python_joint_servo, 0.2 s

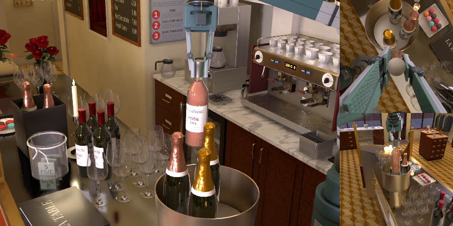R joints 15 8 71 19 84 -76, 760 -91 1764, 18 29 -94, 87 -49 2, 27. Torso joints 337. Camera 1540 1096 2180, -46 -81 -37, -87 49 0
arm.servo_j([0.259, 0.135, 1.241, 0.334, 1.469, -1.334])
arm.gripper.move(0.027)
torso.move(0.337)

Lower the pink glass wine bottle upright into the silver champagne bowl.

arm.servo_j([0.230, 0.067, 1.237, 0.337, 1.488, -1.333])
arm.gripper.move(0.000)
